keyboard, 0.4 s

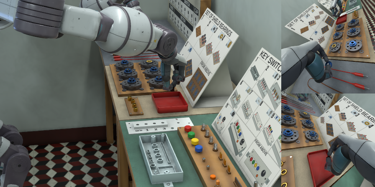R 113 658 1557, 0 100 1, 59 -1 81, 1, tips 24 42 134, 27 71 136, 9 56 78. L -3 645 2049, 0 100 0, -71 0 71, 6, tips 24 -38 134, 27 -74 136, 8 -55 83. Base. Camera 707, 0 40 92, 100 1 0

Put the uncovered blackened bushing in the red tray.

R> d3 f41 s16 x1 thumb -1 -3 1 index -1 2 2 L> x6
